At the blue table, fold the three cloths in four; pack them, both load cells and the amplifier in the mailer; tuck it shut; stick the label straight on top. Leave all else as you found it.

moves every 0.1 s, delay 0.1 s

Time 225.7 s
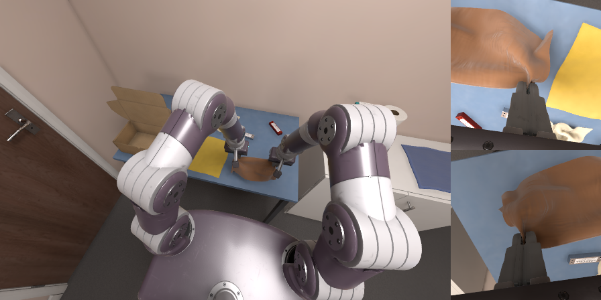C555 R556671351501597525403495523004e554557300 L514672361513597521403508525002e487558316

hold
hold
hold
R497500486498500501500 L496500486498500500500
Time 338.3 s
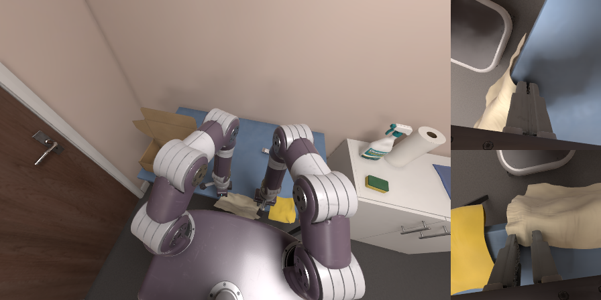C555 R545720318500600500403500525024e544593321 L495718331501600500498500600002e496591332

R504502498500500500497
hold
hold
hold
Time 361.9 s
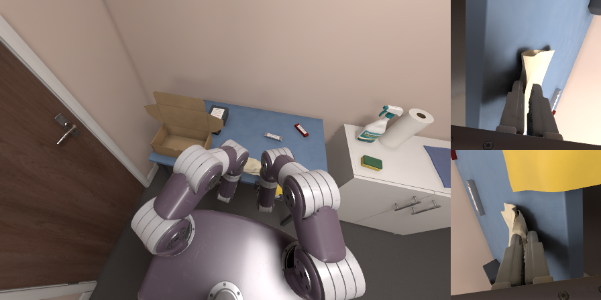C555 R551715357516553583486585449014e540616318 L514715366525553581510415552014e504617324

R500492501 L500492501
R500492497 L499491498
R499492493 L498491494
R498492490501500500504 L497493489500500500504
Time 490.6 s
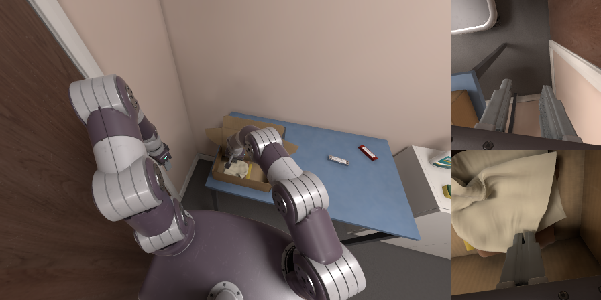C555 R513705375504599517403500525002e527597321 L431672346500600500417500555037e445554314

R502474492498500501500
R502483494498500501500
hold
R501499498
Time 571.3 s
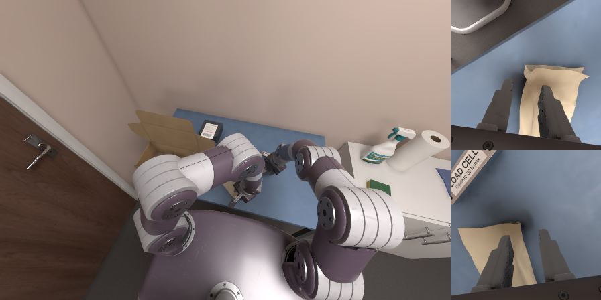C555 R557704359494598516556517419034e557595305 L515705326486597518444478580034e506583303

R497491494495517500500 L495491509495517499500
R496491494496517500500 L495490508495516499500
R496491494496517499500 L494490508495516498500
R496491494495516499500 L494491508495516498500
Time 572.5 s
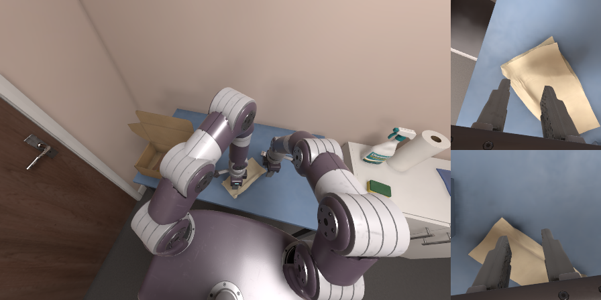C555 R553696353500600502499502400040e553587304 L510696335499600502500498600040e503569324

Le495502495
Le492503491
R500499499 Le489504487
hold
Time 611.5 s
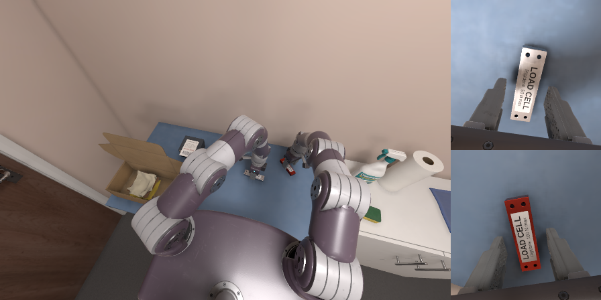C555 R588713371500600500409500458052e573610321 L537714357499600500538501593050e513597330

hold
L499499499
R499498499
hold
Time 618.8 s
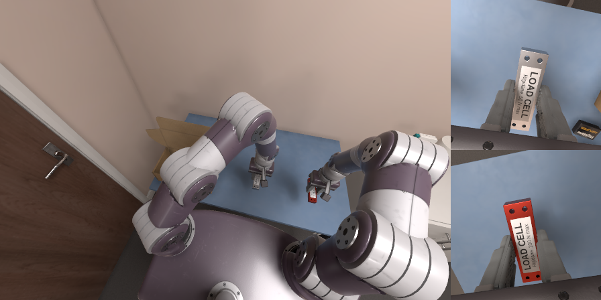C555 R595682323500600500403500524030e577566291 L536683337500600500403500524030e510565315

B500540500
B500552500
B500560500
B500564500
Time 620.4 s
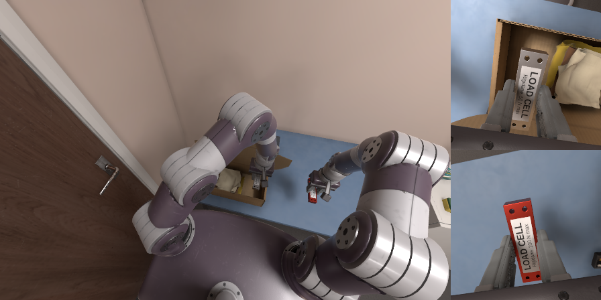C555 R595682322500600500403500524030e576566290 L535683336500600500403500524030e509565314

hold
hold
R499498499
hold
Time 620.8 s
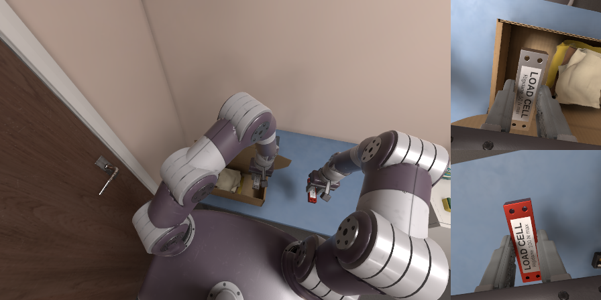C555 R595682322500600500403500524030e576566290 L535683336500600500403500524030e509565314

hold
hold
L500511502499500497500
L501524504499500494500
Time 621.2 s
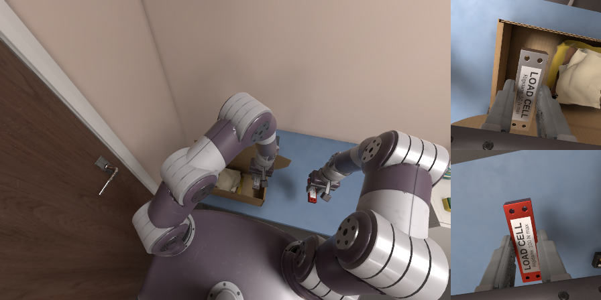C555 R595682322500600500403500524030e576566290 L535683336500600500403500524030e509565314

L502530504499500494500
L502530504499500494500
L502530502499500495500
L501530501
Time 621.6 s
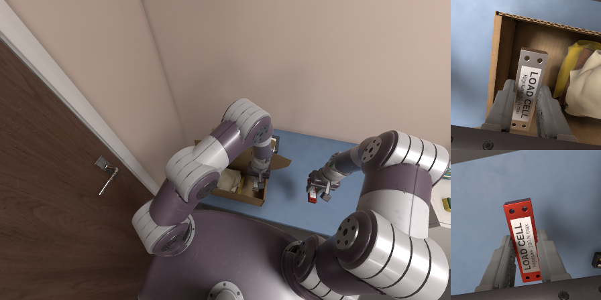C555 R595682322500600500403500524030e576566290 L537694338508600498403508524030e511574319

L501530500500500498500
L501529500500500497500
L500522499
L500514499
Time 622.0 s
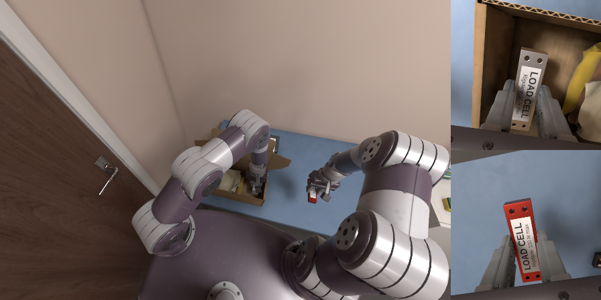C555 R595682322500600500403500524030e576566290 L538707339511599497404512524030e513585323

L500510499
L500509499
L500510499
L500509499
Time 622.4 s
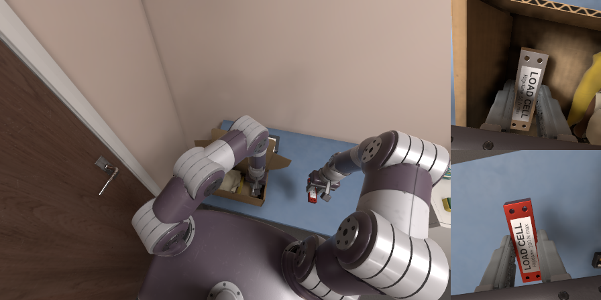C555 R595682322500600500403500524030e576566290 L538713339512599497404512524030e514591324

L500505499
hold
hold
hold
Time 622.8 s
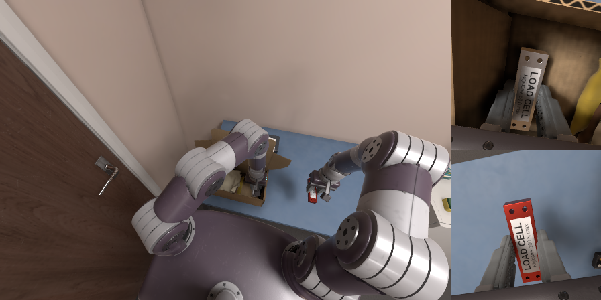C555 R595682322500600500403500524030e576566290 L539716338512599497404512524030e514593324

hold
hold
L499499500
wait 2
L499498500
hold
L499499500500500500510
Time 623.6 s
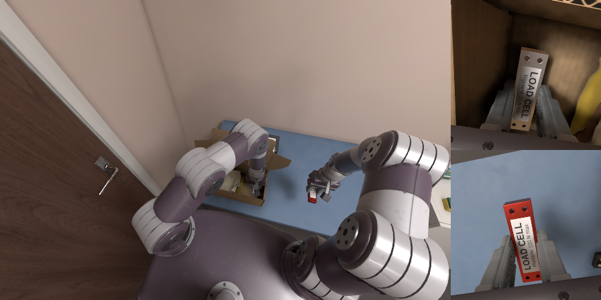C555 R595682322500600500403500524030e576566290 L539716339512599497404512524030e514593324

L499500499500500500508
hold
L499500499
hold
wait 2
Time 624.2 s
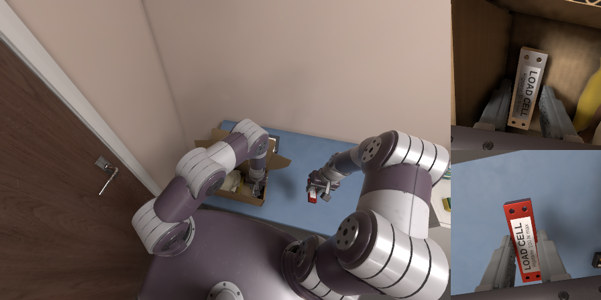C555 R595682322500600500403500524030e576566290 L539716339512599497404512524038e515594324

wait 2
L496482500
L494464500
L494454500
L493455500
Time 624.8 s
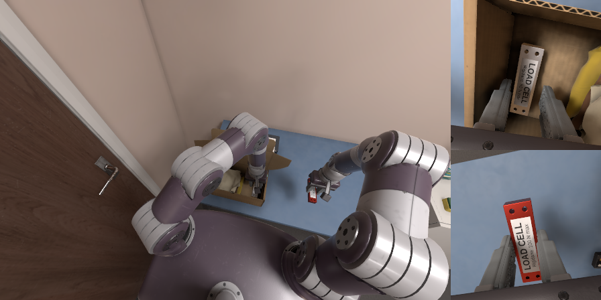C555 R595682322500600499403500524030e576566290 L538709339512599497404513524038e513587323

L489456500500502501500
L484459500500504502500
L477462499500507502500
L471465499501509503500
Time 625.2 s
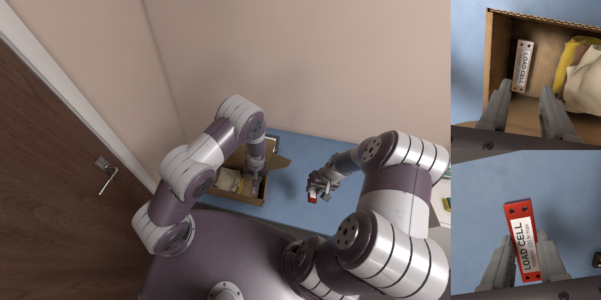C555 R595682322500600500403500524030e576566290 L533690339511599497404511527038e507571320

L467467498501511504500
R496498500 L465470499501511504500
R484498503 L461477501501511503500
R470499507 L457485503501512502500
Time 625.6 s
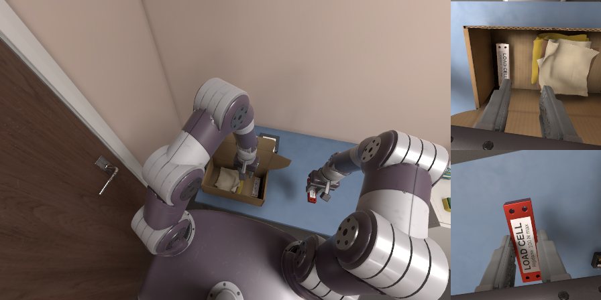C555 R594682322500600500403500524030e576566290 L520677339507600498409507541038e497558317

R461499510 L454490504501512502500
R459498510 L453491505501512502500
R460498509 L454490504501512502500
R462499509 L454490503501512502500
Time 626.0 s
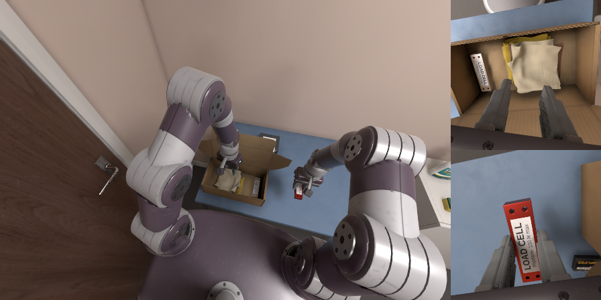C555 R579682326500600499403500524030e568565292 L502672341505600498417505556038e486552316

R462499509 L454490504501512502500
R461499509 L454491504501512502500
R460499510 L454491504501512502500
R461499510 L455490504501512502500
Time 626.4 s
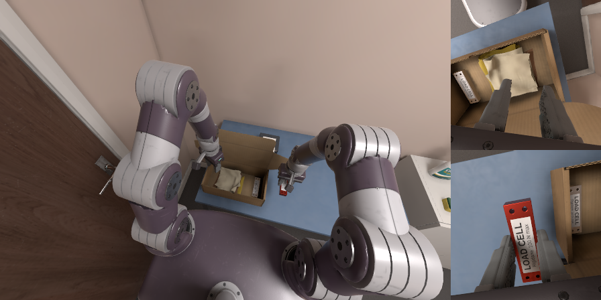C555 R563682331500600499403500524030e559565295 L484669343504600499428504570038e475548316

R462498510501500500500 L455490504501512502500
R462499509 L455490504501512502500
R461499509 L455490504501512503500
R461499509 L458491504501511503500
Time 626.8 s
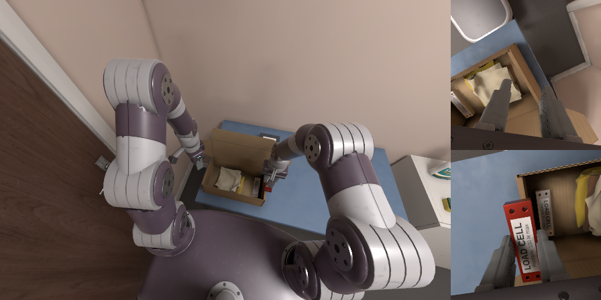C555 R547682335501600500403501524030e551566297 L466665345502600499441502581038e464546314

R462500510 L473494502501507502500
R464503509 L489497500
R471514509 L498499499500501501500
R480523508
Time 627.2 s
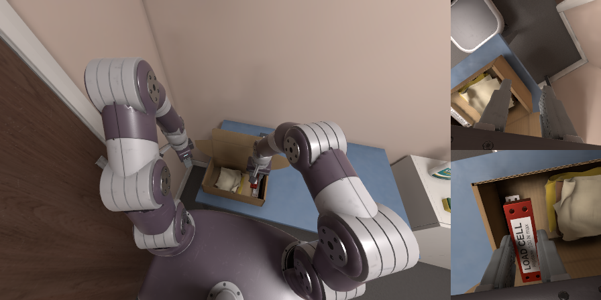C555 R532683339501600500403501524030e542568300 L457663346501600500448500585038e459545312

R490518505
R496507501
hold
hold
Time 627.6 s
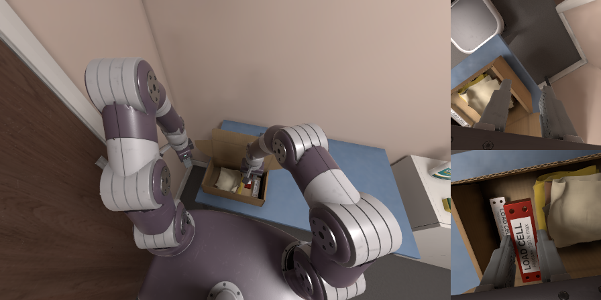C555 R528690341500600500403500524030e538574303 L457663346500600500448500586038e459545312

hold
hold
R502499500 L501499499
R503499500 L502499499
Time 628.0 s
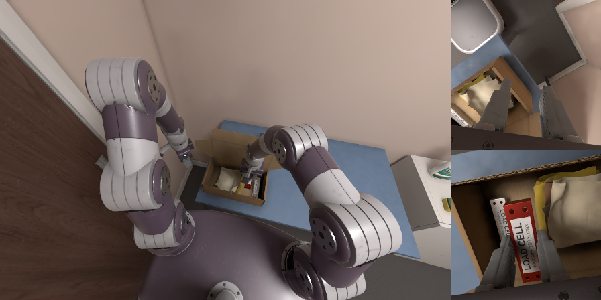C555 R528690341500600500403500524030e538574304 L457663346500600500448500586038e459545312

hold
hold
hold
R500511499
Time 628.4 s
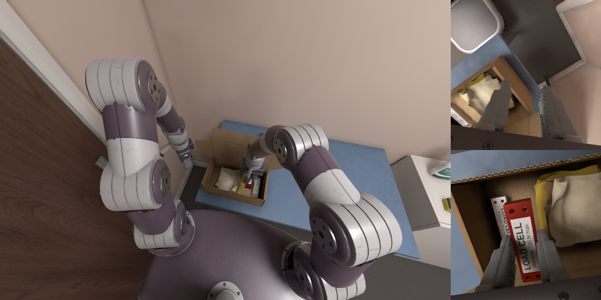C555 R528690341500600500403500524030e538574304 L457663346500600500448500586038e459545312

R499523500 L501499499
R499529500
R499529500
R499529499
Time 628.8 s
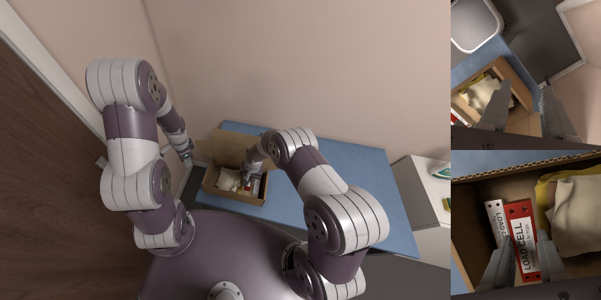C555 R528699342500600500403500524030e538581307 L457663346500600500448500586038e459545312

R499527499
R500521499
R500514499
R500511499
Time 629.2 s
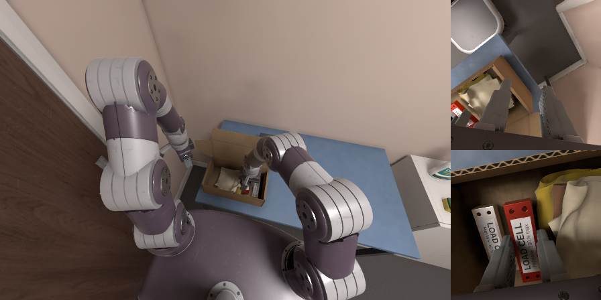C555 R528710342500600500403500524030e536590311 L457663346500600500448500586038e459545312

R500511499
R501511499
R501510499
R501506499
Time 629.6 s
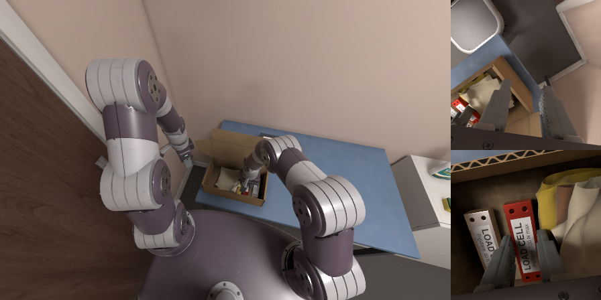C555 R528715342500600500403500524030e536595312 L457663346500600500448500586038e459545312

hold
hold
hold
hold
R500499499500500500510
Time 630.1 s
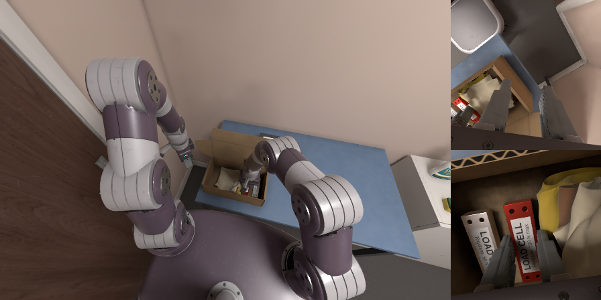C555 R528716342500600500403500524030e536596313 L457663346500600500448500586038e459545312

R500500499500500500506
hold
hold
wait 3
R501479499
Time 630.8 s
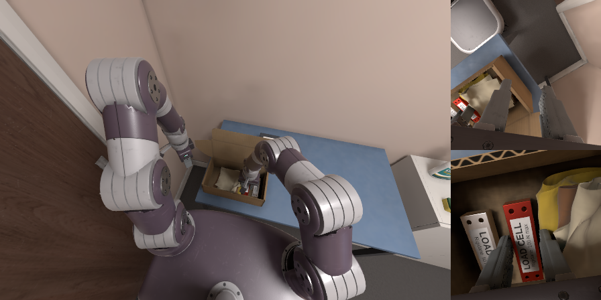C555 R527716342500600500403500524036e536596313 L457663346500600500448500586038e459545312

R500459499
R500448499
R502450497499499500503e505462482
R511457494499496500500e511468480
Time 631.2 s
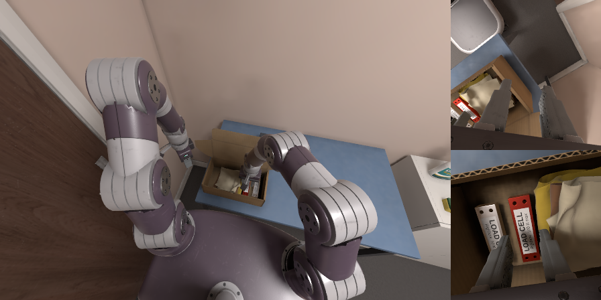C555 R527706341500600500403500524036e537585309 L457663346500600500448500586038e459545312

R523465490499492500505e516471483 Le500500500
R534473486500488500500
R541479484500486500504
R544487484499484500500
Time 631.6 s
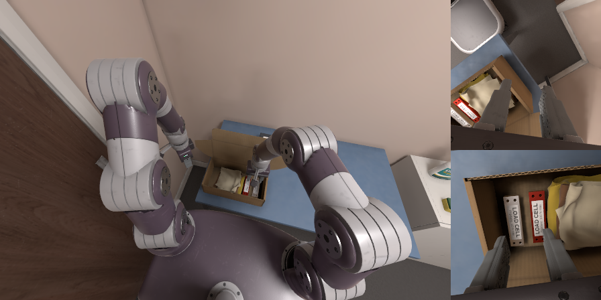C555 R536688338499600501401499513044e543572301 L457663346500600500448500586038e459545312

R544493487499482499504
R544498490500481499500
R544499491500481499503
R544500490500480499500
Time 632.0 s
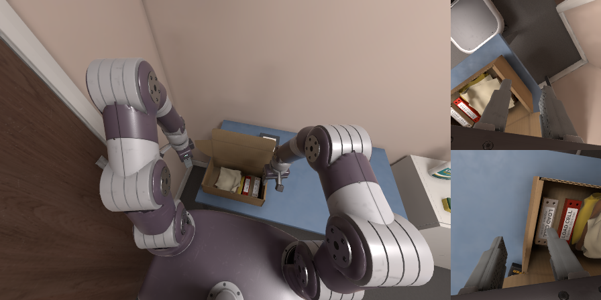C555 R553685334499600500401499489052e553568298 L457663346500600500448500586038e459545312

R543501491500480499504
R544501491500480500500
R543501493500481500504
R539502499500481499500
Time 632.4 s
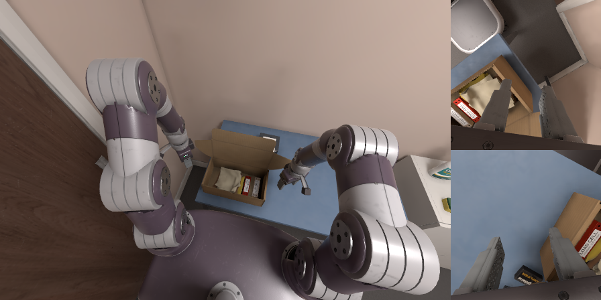C555 R569686331499600500406500465059e564568297 L457663346500600500448500586038e459545312

R535503507500480499504
R530503515500480499500
R527504520500481499503
R525504524500481499500
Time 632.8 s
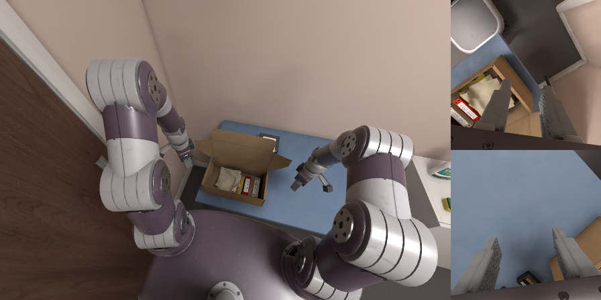C555 R586687333499600500422499438067e572571298 L457663346500600500448500586038e459545312

R523504525500481499500
R516505529501481499500
R508505534501481500500
R503505538501480500500
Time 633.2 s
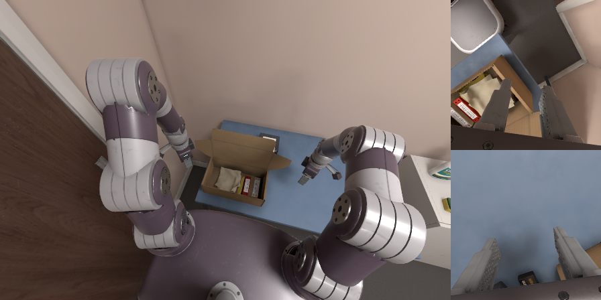C555 R595689344500600500442499419070e577578304 L457663346500600500448500586038e459545312

R503505539501481500500
R503505539501481500500
R503505535501482500500
R502503522501488499500
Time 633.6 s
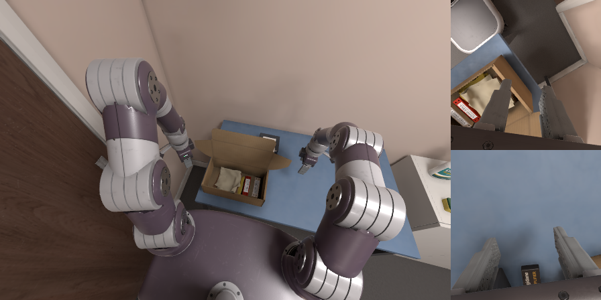C555 R596691358499600499463499407070e578587312 L457663346500600500448500586038e459545312

hold
hold
hold
hold
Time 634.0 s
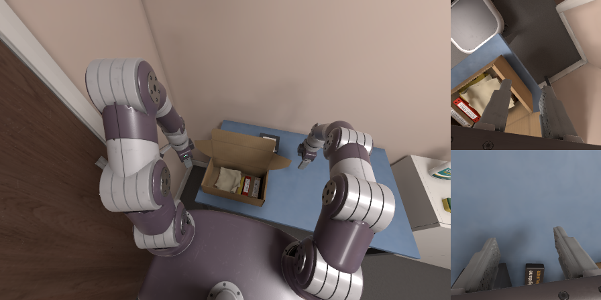C555 R597692365500600500476500403070e577591315 L457663346500600500448500586038e459545312

R485502504500503500496
R471504509500505500500
R463505510500506500496
R463504510500506500500
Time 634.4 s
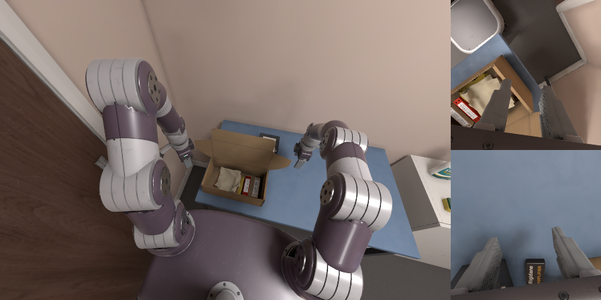C555 R591693367500600500473500404066e574592317 L457663346500600500448500586038e458545312

R463505509500507500496
R464506509500507500500
R465508509500506501500
R466509509501505501500
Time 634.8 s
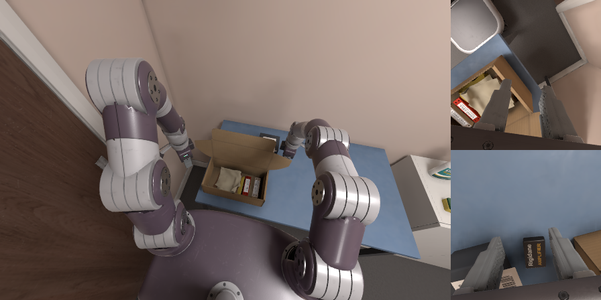C555 R576696372501600499464500407058e566594320 L457663346500600500448500586038e459545312

R466511509501505500500
R468511508500504500500
R479506505
R492501501501501501500
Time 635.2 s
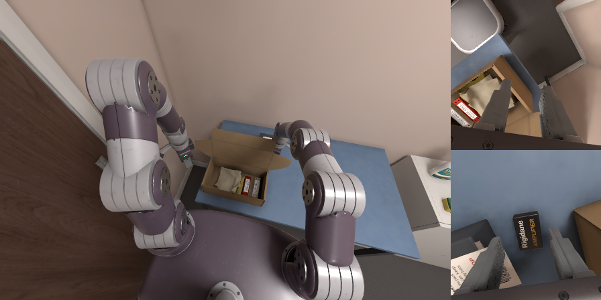C555 R561701376501600499457500410058e558599323 L457663346500600500448500586038e459545312

hold
hold
R501499499500492500500
R501499500500484500505
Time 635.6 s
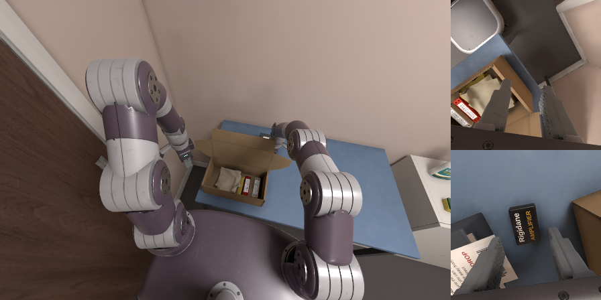C555 R559701376500600500456500410058e557599323 L457663346500600500448500586038e459545312

R500499500500480500500
R500499500500480500504
R500498499500480500500
R500498499500481500503
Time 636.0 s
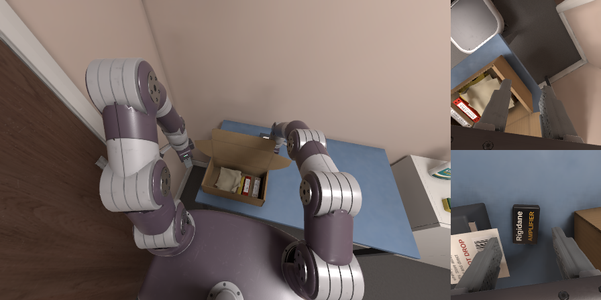C555 R559701377500600500481500402065e557600323 L457663346500600500448500586038e459545312

R500499499500481500500
R500499500500480500504
R500499500500480501500
R500498500500481501503
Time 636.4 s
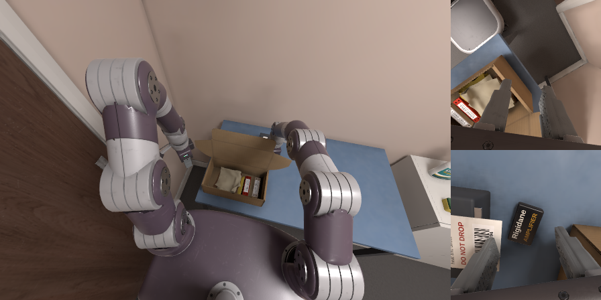C555 R559701377500600500509500400072e556600323 L457663346500600500448500586038e459545312

R501498499501481500500
R500498499501481500503
R500499499500481500500e500504498 Le500501501
R500499500500481500503
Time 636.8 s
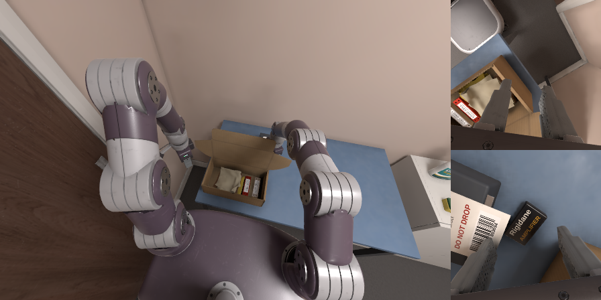C555 R559700377500600500537500407078e557599323 L457663346500600500448500586038e459545312

R500499500500480500500
R500499500500480500503
R500500499500481500500
R500501499500481501500
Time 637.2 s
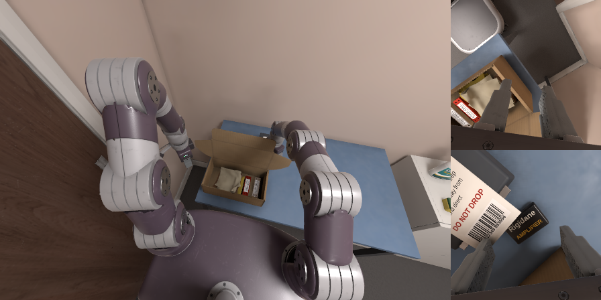C555 R559700377500600500562500421084e556600323 L457663346500600500448500586038e459545312

R500506499500481501500
R500510499500481500500
R498514497500480500500
R496518495499481500503
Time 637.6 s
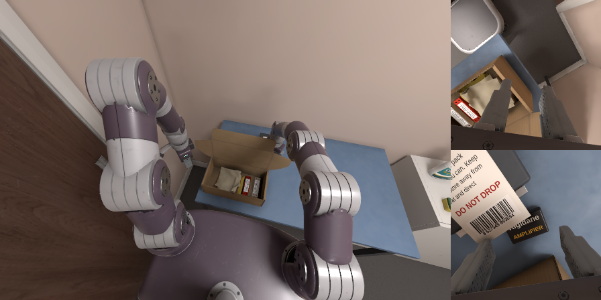C555 R560701379500600501581501441083e557601323 L457663346500600500448500586038e459545312

R494523493497487500500
R493526492
R499501502500500500500
hold
